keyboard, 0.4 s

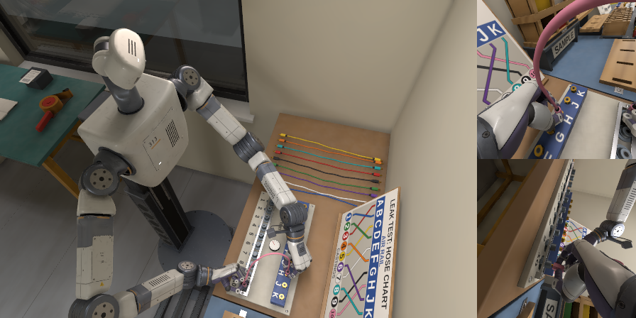R -67 1168 281, 70 46 -55, 66 -10 75, 0, tips 13 38 103, 18 60 108, 6 45 63, -10 42 56, -22 41 51. L 81 1140 324, -33 92 -20, -51 1 86, 0, tips 15 -36 124, 16 -59 126, 7 -45 63, -10 -43 56, -22 -42 51. Base. Camera 1203, -7 81 58, 100 8 0

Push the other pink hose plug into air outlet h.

R> a2 f3 s1 thumb 0 0 1 index 1 -1 1 ring 0 1 -1 L> x1
